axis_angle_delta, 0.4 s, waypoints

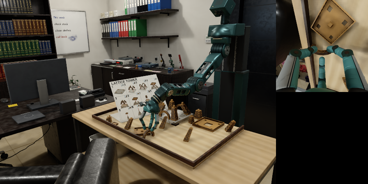R 743 -66 73, 26 1 -96, -84 50 -23, 32, tips 0 -24 153, 21 12 153, -21 12 153. Base. Camera 1526 736 594, -64 -72 -26, -74 67 -4

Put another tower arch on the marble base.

position: 0.0 0.0 -1.1; rotation: -0.59 0.80 -0.10 0.7; thumb: 0.0 -0.1 0.0; index: 0.1 0.0 0.0; middle: 0.0 0.0 0.0
base: 0.0 0.0 0.0
